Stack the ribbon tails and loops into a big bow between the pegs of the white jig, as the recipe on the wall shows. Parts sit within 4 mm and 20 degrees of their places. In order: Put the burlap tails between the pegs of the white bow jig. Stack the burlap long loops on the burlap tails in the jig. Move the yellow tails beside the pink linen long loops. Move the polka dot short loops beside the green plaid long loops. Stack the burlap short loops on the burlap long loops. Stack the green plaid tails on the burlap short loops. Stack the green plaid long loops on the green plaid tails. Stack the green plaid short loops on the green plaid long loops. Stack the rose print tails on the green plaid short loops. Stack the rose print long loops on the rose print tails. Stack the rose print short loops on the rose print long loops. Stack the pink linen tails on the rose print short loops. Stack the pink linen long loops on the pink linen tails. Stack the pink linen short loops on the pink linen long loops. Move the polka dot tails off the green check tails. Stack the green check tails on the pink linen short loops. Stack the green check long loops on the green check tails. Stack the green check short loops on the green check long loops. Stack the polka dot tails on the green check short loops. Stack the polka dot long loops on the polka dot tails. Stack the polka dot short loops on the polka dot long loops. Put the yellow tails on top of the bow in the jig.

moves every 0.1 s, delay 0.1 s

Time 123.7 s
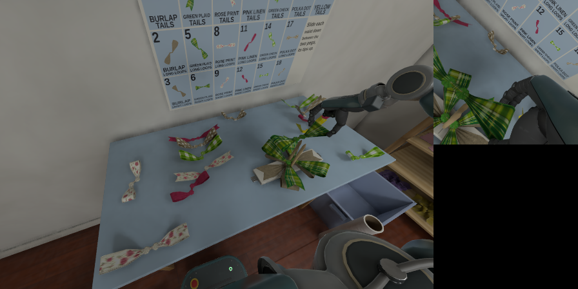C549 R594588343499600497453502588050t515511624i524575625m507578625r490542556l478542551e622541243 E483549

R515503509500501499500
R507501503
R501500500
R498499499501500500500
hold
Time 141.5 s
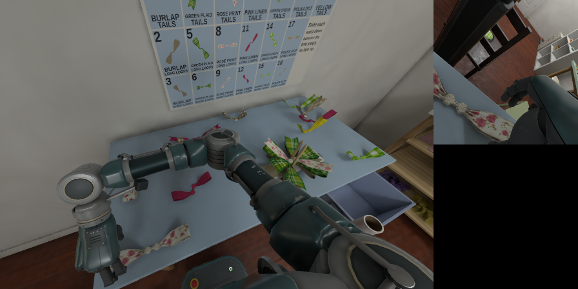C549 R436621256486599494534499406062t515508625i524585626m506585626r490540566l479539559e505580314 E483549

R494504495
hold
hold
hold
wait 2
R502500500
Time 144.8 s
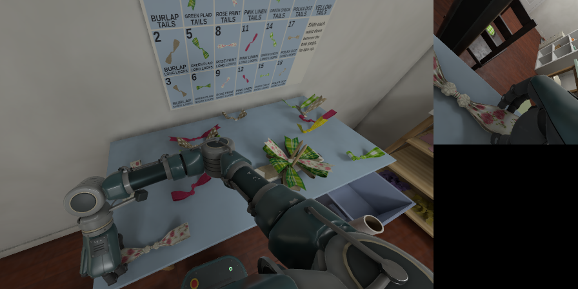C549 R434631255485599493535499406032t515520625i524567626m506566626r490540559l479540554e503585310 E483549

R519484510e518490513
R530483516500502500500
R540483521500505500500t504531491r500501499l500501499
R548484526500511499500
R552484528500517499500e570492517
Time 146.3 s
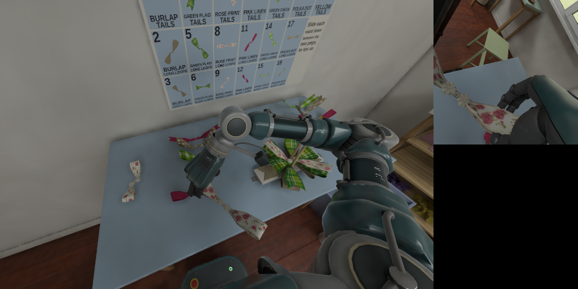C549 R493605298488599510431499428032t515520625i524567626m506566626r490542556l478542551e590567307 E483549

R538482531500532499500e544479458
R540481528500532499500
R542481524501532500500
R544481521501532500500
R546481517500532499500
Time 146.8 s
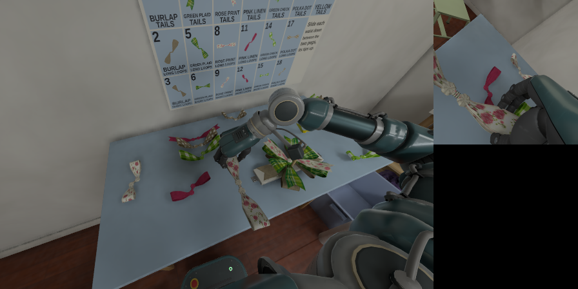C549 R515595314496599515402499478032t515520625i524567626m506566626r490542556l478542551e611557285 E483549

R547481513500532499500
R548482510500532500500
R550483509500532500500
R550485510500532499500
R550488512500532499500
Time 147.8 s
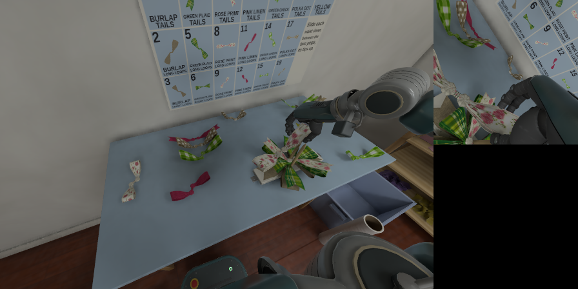C549 R569583330512599509442500581032t515520625i524567626m506566626r490542556l478542551e623545241 E483549

R553506529500519499500
R545507525500512499500
R535506521501506499500e500504508
R524504515
R515502509
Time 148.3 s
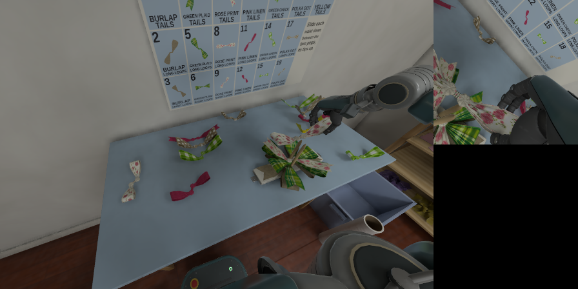C549 R593587343515599505464501593032t515520625i524567626m506566626r490542556l478542551e623544241 E483549

R506501503
hold
R499499499
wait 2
R502500496500500499500t505531491r500501500
R504501494
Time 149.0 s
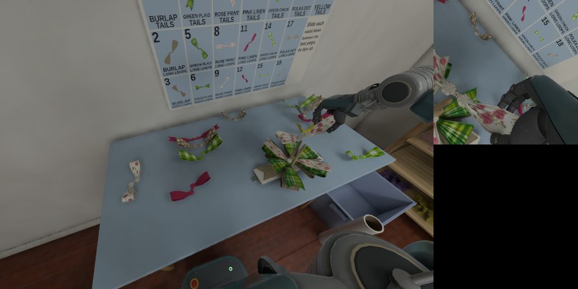C549 R596587345515599506464500593032t515520625i524567626m506566626r490542556l478542551e623545242 E483549

R504503494500500499500
R502506495
R500511497
R499516499t502532490m499486494
R499521500
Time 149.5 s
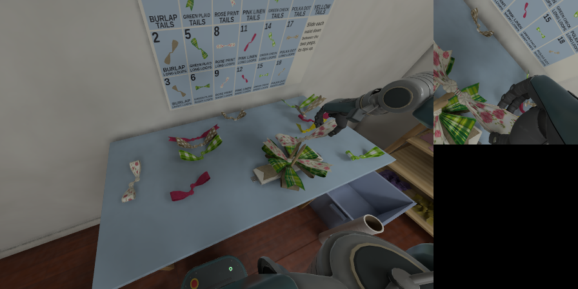C549 R598590343516599506464501593032t517519625i524567626m506566626r490543556l478542551e623544240 E483549

R499524499
R499530499
R499535499
R499536500
R499532500
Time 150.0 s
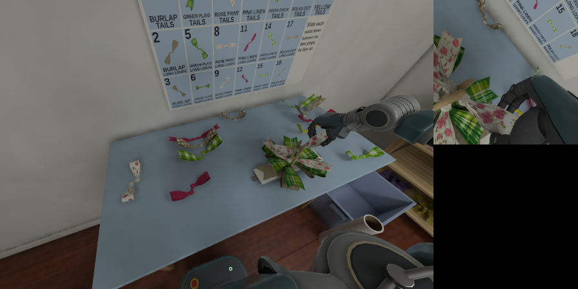C549 R598604342516599505464501593032t516519625i524567625m506566626r490543556l478542551e623543240 E483549

R499525500
R499518499e500504505
R499511499e500506504
R499507499e500504503
Re500499501
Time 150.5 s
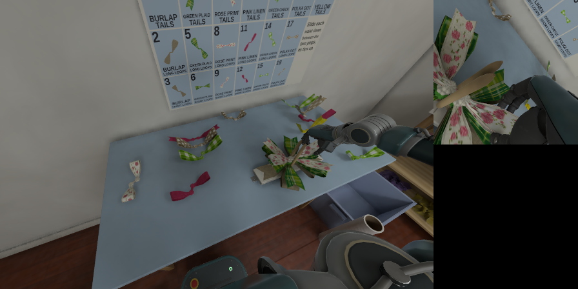C549 R598617342516599505464501593032t516519625i524567625m506566626r490543556l478542551e623544243 E483549

hold
hold
hold
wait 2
R498499500t502532490
hold
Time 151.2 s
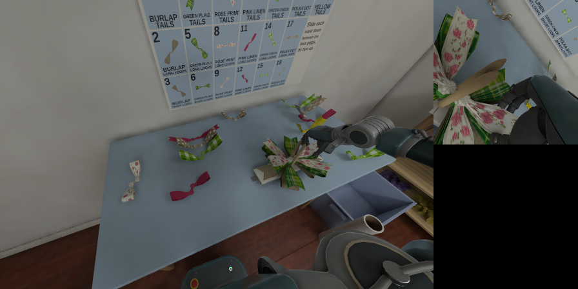C549 R598617342516598506464501593032t516519625i524567625m506566626r490543556l478542551e623544243 E483549

hold
hold
Rt501516497i499493498m500493497
R499500499t501500500i500499500m500499500
Rt500499500i500501500m500501500
Rt500499500i500502500m500501500
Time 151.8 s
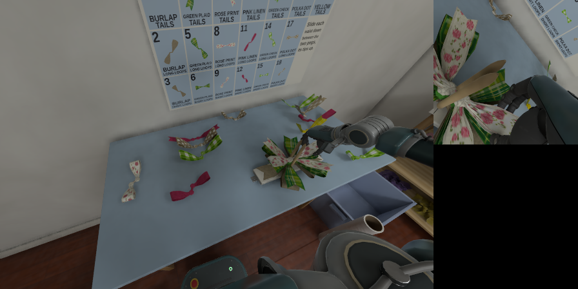C549 R598617342516598506464501593035t516517625i525567626m506567626r490543556l478542551e623544243 E483549

R499499499t500499500i500502500m500502500
R499497499t500498500i500503500m500503500
R499492499t500494500i500509500m500510500r500498503l501498502
R499487499t500491500i499514500m500515500r500497504l501498503
R498477499t500491500i499514500m500514500r500498506l500498506
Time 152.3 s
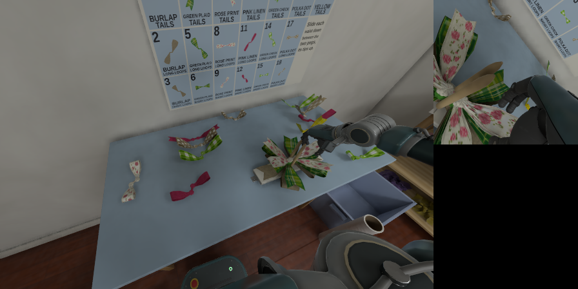C549 R598616342516598506464501593047t515513625i525575626m506575626r490542558l479540552e623544243 E483549

R498467499t500496499m500508499
R498456499500499500500
R494450499500497500500t500501500r500500502l501500502e500502497
R475457498500494500500r500500502e501507503
R454470497499490500500r500500502l501500502e501507513
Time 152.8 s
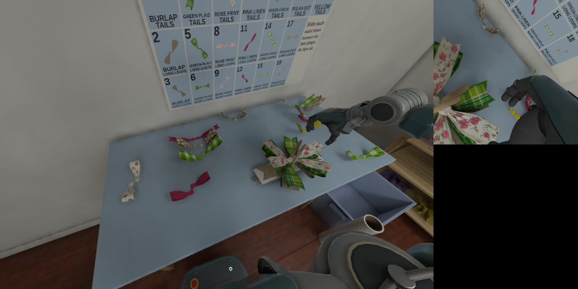C549 R596595343516598506461500592063t515507624i524586626m506586625r490540563l479539558e623543240 E483549

R440485496499487500500r500500502
R435496496499485500500l500500501
R434502495500483500500
R435505495500481500500
R435508495500480500500
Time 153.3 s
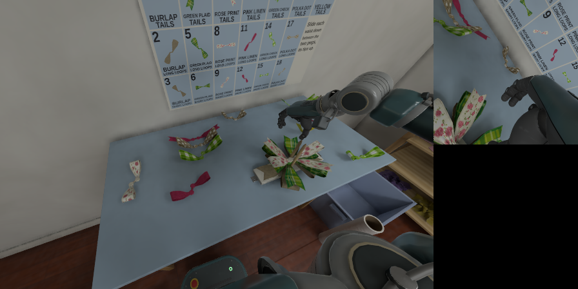C549 R565591341514599509438501579063t515508625i524586626m506586625r490540566l479539560e622547251 E483549

R435509495500480500500
R435510495500481500500
R435511494499481500500
R435512494499481501500
R436512495500481501500e472514548
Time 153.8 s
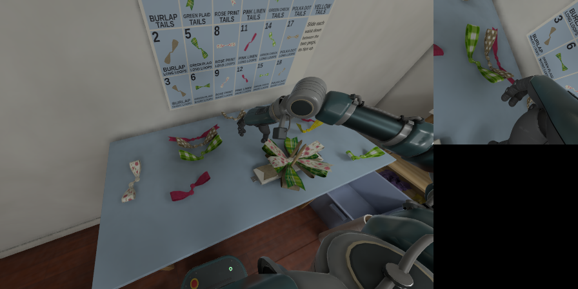C549 R531596339511599513415503552063t515508625i524586626m506586625r490540566l479539560e616555275 E483549

R436512495500481500500e467514548
R436511495501480500500
R436513494500480500500
R437513494500481500500
R437514494500481500500
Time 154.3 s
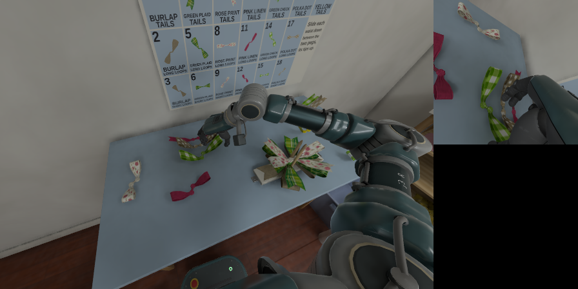C549 R497603337506599515402503519063t515508625i524586626m506586625r490540566l479539560e598563301 E483549

R436513494500481501500
R436513495500481501500e447511528
R437513495501481500500
R437513495501481500500
R437514494500481500500
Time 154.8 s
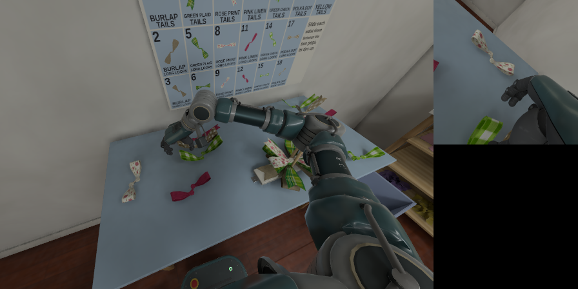C549 R464611335500599516401503484063t515508625i524586626m506586625r490540566l479539560e569571318 E483549

R437514495500483500500
R436513495500486501500
R436513495501489501500
R438513495501492500500e438503495
R447511495501495500500e446499493
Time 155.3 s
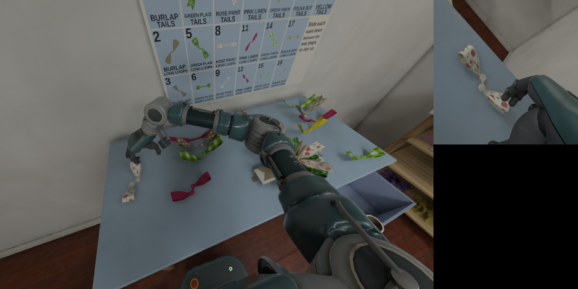C549 R434617334496599515408503460063t515508625i524586626m506586625r490540566l479539560e536576322 E483549

R459509496
R476511498
R489512499500500501500
hold
R500502499
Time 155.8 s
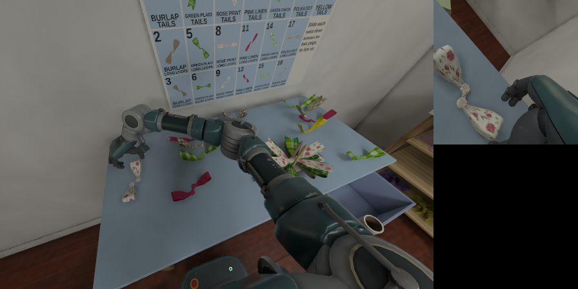C549 R416624333496599516411503455063t515508625i524586626m506586625r490540566l479539560e517577319 E483549

R500499499
hold
R500501499t500502500i500498500m500497500
R500509499t500504500i500496500m500495500
R501518499m500495500
R501521499t500504500i500496500m500495500
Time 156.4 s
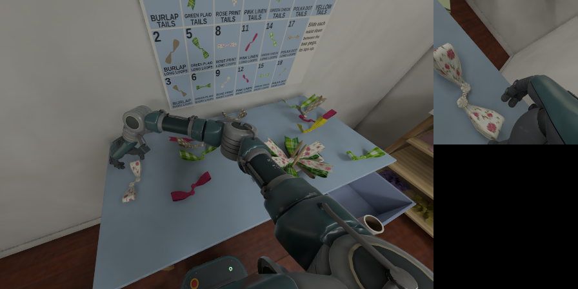C549 R416626333495599516410503455059t515509625i524584626m506583625r490540566l479539560e517578318 E483549

R500518499t500504500i500496500m500495500
R500511499t500504500i500496500m500495500
R500506498t499504500i500495500m500495500
Rt499504500i500495500m500495500
Rt500504500i500494500m500495500
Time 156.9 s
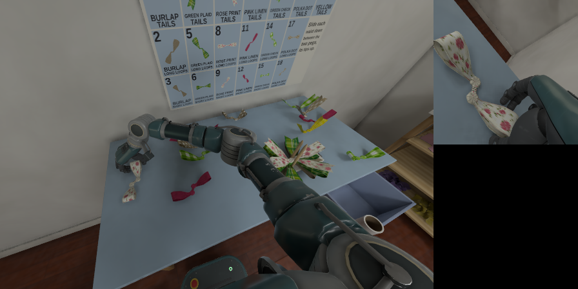C549 R417634333495599515411503455046t515515625i524578626m506575625r490540566l479539560e517582317 E483549

Rt500504500i500494500m500495500
Rt500505500i500494500m500495500
Rt500505500i500494500m500495500
Rt500502500i500498500m500499500
Rt501512497i499494498m500496498r500500499l500500499
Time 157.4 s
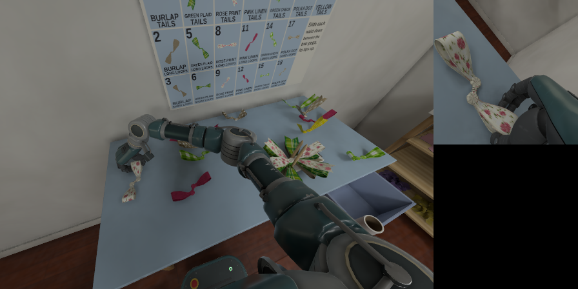C549 R417634333495599516411503455035t515519625i524570626m506569625r490540566l479539560e517582317 E483549

R500500499t502524494i499490497m500491496r500500497l500500497
Rt503530491i498486496m499487495l501500497
Ri498485496r500500497
Ri498484496m499486495r500500497l501501497
hold
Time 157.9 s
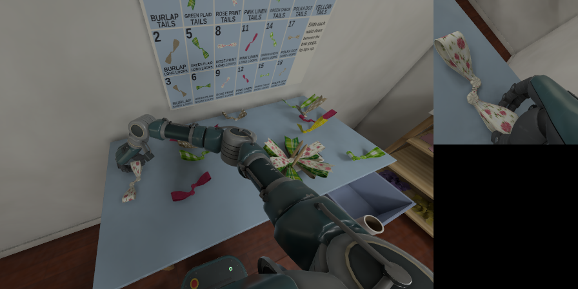C549 R417634333495599516411503455032t515522624i523569626m506568625r490540563l479539557e517582317 E483549

Rr500500497l500500498
Rt503529491r500500497l500500498
hold
hold
Rr499501498l500501498
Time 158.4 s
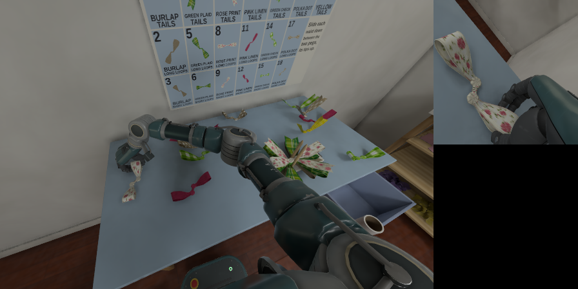C549 R417634333495599515411503455032t515522624i524569626m506568625r491540558l479540553e517582317 E483549

hold
R500500498
Rt502529491r500502499l500501499
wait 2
R500494499
R502488499
R510482500
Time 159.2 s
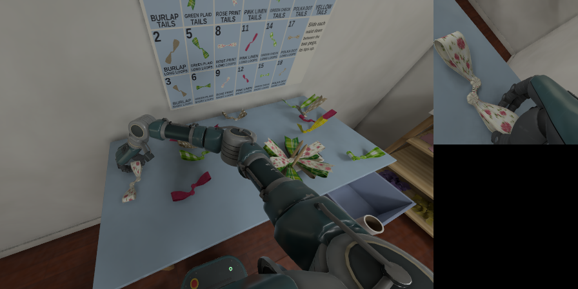C549 R417633333495599515410503455032t515522624i524569626m506568625r490543556l478542551e517582317 E483549

R520480502e521491508
R533477504500501500500e533488511
R543475504
R551473505500502500500
R555472506500503500500
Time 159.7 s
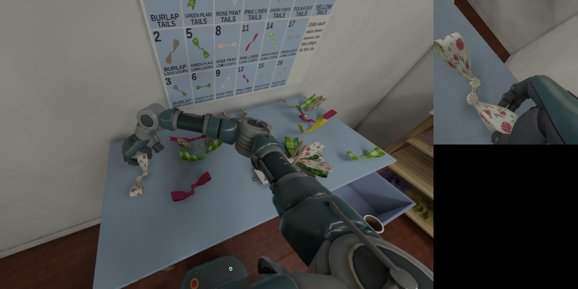C549 R430622334495599516410503456032t515522624i524569626m506568625r490543556l478542551e531577321 E483549

R559473506500505500500
R559474506499506500500
R560476506499506499500e555486493
R560477506500506499500
R561478506500507500500
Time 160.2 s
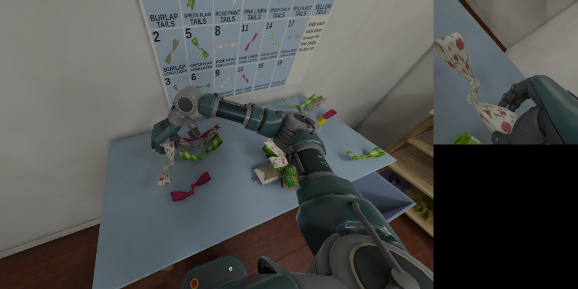C549 R460609338496599516407502464032t515522624i524569626m506568625r490543556l478542551e560572320 E483549

R561479506499507500500
R561480507499506499500
R561481507500506499500e547485474
R561481506500507500500
R561481506500507500500
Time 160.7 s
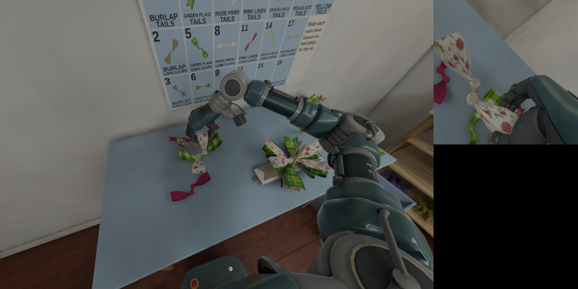C549 R492598341498599516403502476032t515522624i524569626m506568625r490543556l478542551e587565309 E483549

R561482507500506499500
R561483507500506499500
R562485507499507500500
R563487507499507500500
R563489507500507499500
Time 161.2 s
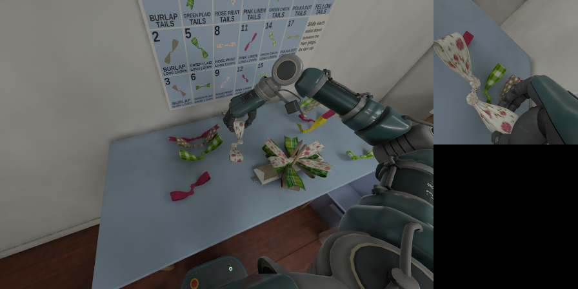C549 R525588345499599516401501488032t515522624i524569626m506568625r490543556l478542551e606559291 E483549

R563491507500507499500
R563495506500506500500
R564498506500505500500
R564502507500505499500
R562505507500504499500
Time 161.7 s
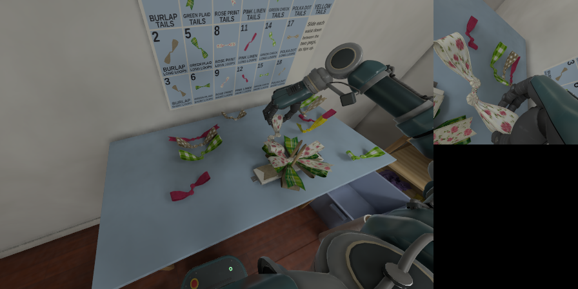C549 R558585349500599516400501499032t515522624i524569626m506568625r490543556l478542551e616554274 E483549

R553506506
R542505504500501500500
R528504502
R518503501
R509501500
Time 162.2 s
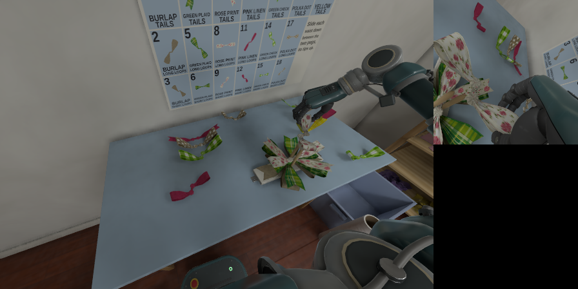C549 R584587352501599516400500503032t515522624i524569626m506568625r490543556l478542551e618552269 E483549

hold
hold
hold
hold
hold
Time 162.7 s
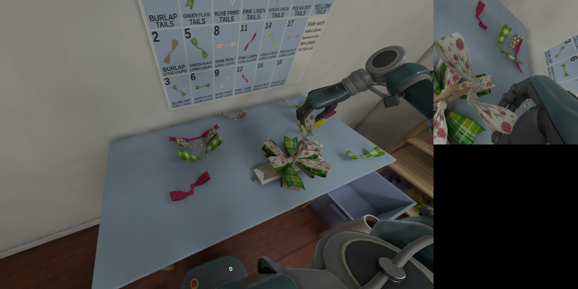C549 R587588352501599516400501503032t515522624i524569626m506568625r490543556l478542551e618552269 E483549

R498499498
hold
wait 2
R498500495500501500500
R496502491499501501500
R496504491
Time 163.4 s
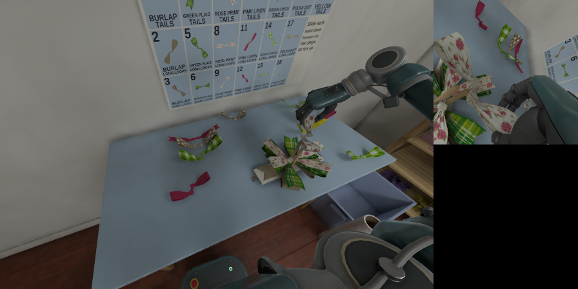C549 R586588351501599516400501504032t515522624i524569626m506568625r490543556l478542551e619551268 E483549

R497507494
R498511497
R498514498
R499518498
R499522498
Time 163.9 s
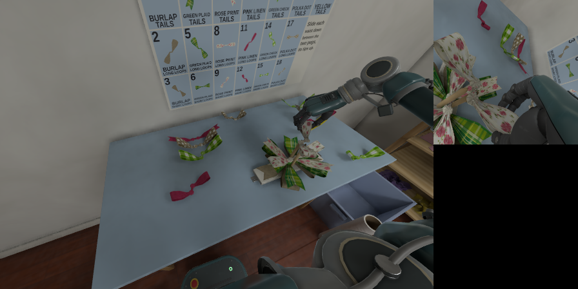C549 R585594350501599515400500504032t515522624i524569626m506568625r490543556l478542551e619550265 E483549

R499528499
R499533499
R500533499
R499530499t504529492i498484495m500486495
R499523499
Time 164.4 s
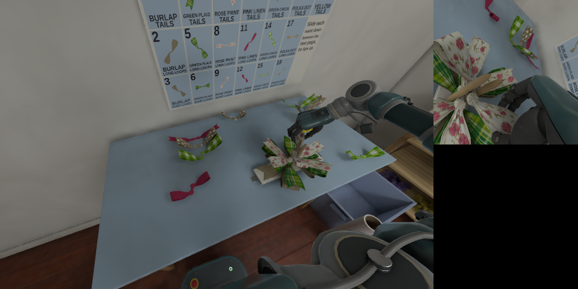C549 R585610349501599515400500504032t514522624i524569626m506568625r490543556l478542551e619551265 E483549

R499517498
R499510498
R499506499
R499502499
hold
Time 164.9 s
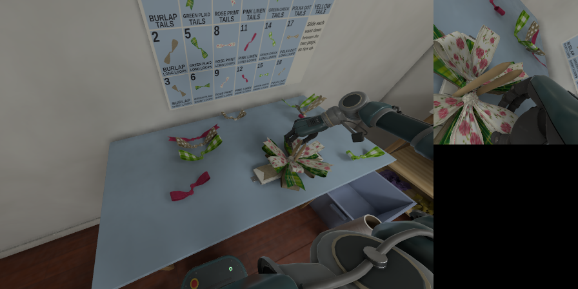C549 R585617349501599515400500504032t515521625i524568625m506568625r490543556l478542551e619552266 E483549

hold
R499500499t502516497i499492498m500493498
Rt499500500i500499500m500499500
Rt500499500i500501500m500501500
Rt500499500i500502500m500502500
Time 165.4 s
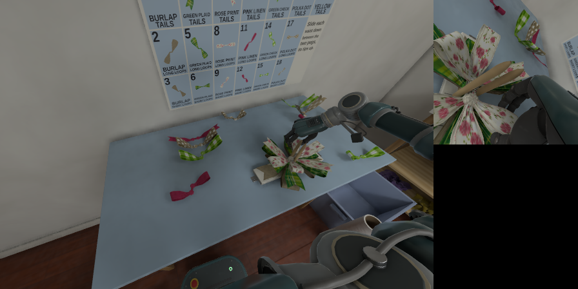C549 R585617349501599515400500504035t515519625i524569626m506568625r490543556l478542551e619552266 E483549

R499498499t500499500i500502500m500502500
R499496499t500498500i500503500m500503500
R499492499t500494500i500508500m500508500r500500503l500499503
R499487499t500491500i500512500m500512500r500499504
R494482503t500494500i500509500m500510500r500498507l501498506
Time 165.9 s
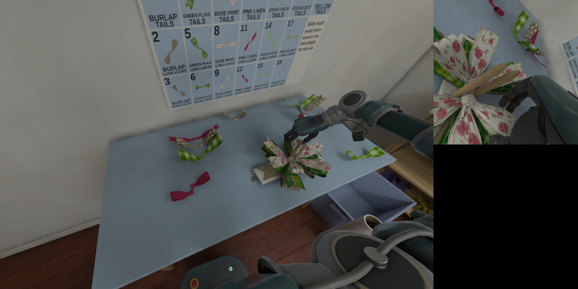C549 R585615349501599515400500504046t515515625i524576626m506575625r490543557l478541552e619551266 E483549

R487480509500501500500l500499504
R474486521501505499500r500501503l500500503
R462495532502509499500r500500502l500500502
R453501539504516498500r500500502e488513530
R449502541506522497500r500499502e486510529
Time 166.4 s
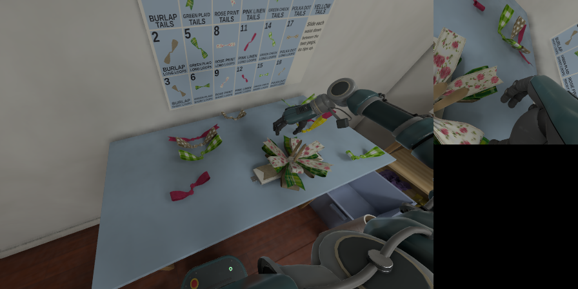C549 R573610360503599516401501514058t515510625i524583626m506583625r490541564l478540558e617555273 E483549

R446502540507525496500l501500501
R443503537507526496500r500499501
R439503533507526496500
R436504527507526495500
R434504520506526494500
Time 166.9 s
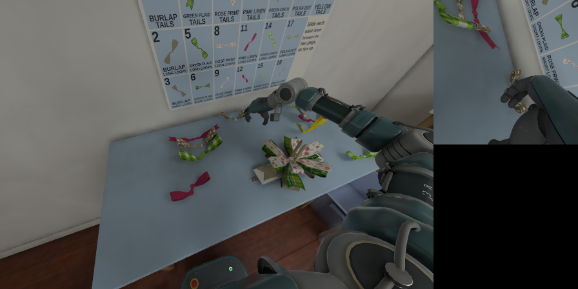C549 R545612381520596521417505555058t515510625i524583626m506583625r490540566l479540559e606562291 E483549

R432504513506526494500
R430503507505525494500e443509543
R432504503504522494500
R442504501503515496500
R455505499501507498500
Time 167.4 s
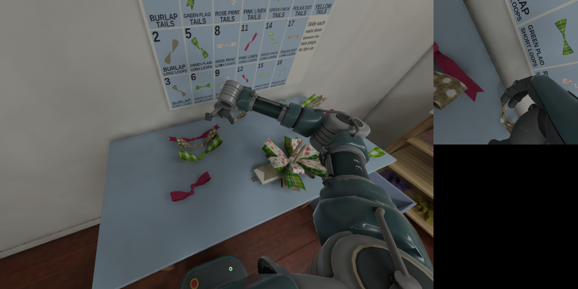C549 R511614387538591516447507585058t515510625i524583626m506583625r490540566l479540559e579567313 E483549

R475508498
R489510498501501499500
R498508498
R498502499500500500500
R499500499
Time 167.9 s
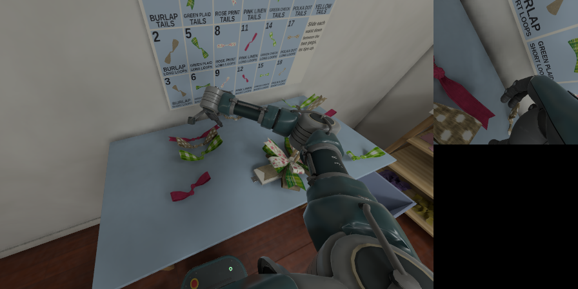C549 R502618387541590516451507587058t515510625i524583626m506583625r490540566l479540559e567570318 E483549

hold
R500501499t500501500i500498500m500497500
R500509499t500503500i500495500m500495500
R500517499m500495500
R499520498t500503500i500495500m500495500
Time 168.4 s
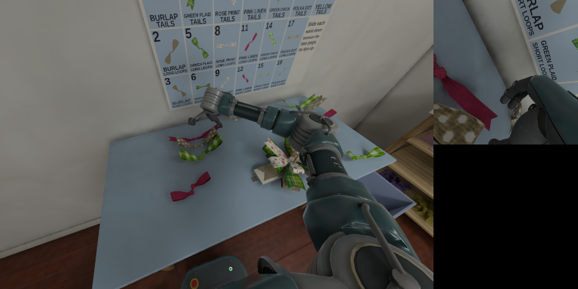C549 R502620387540590515451507587053t515511625i524580626m506579626r490540566l479540559e567571318 E483549

R499518499t500503500i500494500m500495500
R499512499t500504500i500494500m500495500
R499506499t500504500i500494500m500495500
Rt500505500i500494500m500495500
Rt500505500i500494500m500495500
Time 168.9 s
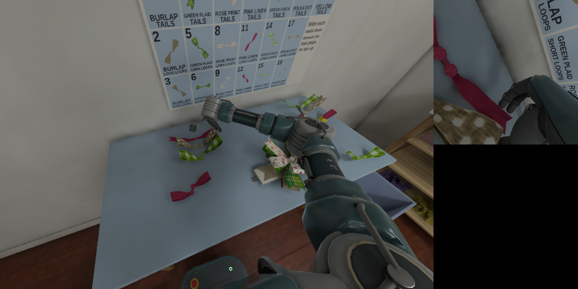C549 R502627387540590515451507587040t515517625i524571626m506572626r490540566l479540559e566575318 E483549

Rt500506500i500494500m500495500
Rt500506500i500494500m500495500
Rt500502500i500498500m500495500
Rt500501499m500494499
Rm500494500
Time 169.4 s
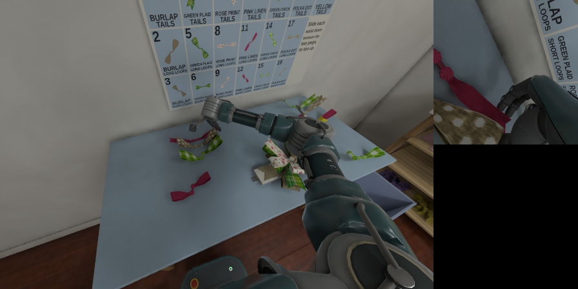C549 R502627387540590515451507587029t514521625i524565626m506564626r490540566l479540559e566575318 E483549

Rt501505499i499496499m500499500
Rt501512499i499494499m500499499r500500499
Rt501517497i499492498m500496497r500500497l500500497
Rt501518496i499491497m500493497
Rt502517496r500500497
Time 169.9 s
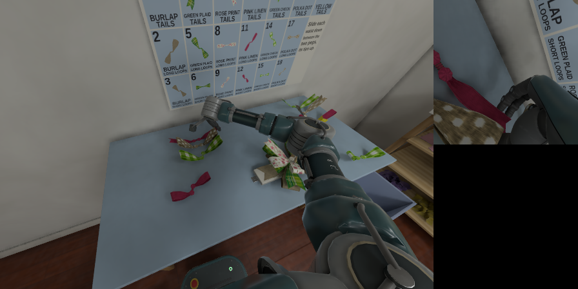C549 R502627387540590515451507587026t514523625i524564626m506563625r490540564l479540557e566575318 E483549

Rr500500497l501501498
Rr500500497l501501498
R500499498t503519495i498490497m499491496r500500497l500501498
R500494498t504528491i497485495m499487494r500500497l500500498
R499488499t504530490m499486494l500500498
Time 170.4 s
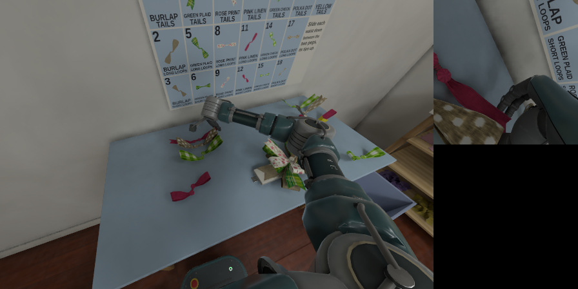C549 R502627387540590515451507587025t514523625i524564626m506563625r490540560l479541554e566575318 E483549

R499479499t504530490i498484495m499486494r500501498l500501498
R499471498e502485503
R502461497
R507455496r499501499l500500499
R523457490
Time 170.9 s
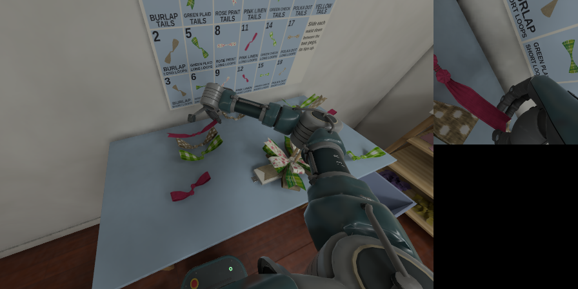C549 R503612387540590515451507587024t514524624i524564626m506563625r491541557l478542552e568569318 E483549

R540463484501501500500
R552471480r500502499
R554476478500501500500e547487474
R554479478500502500500e546487470
R554481478
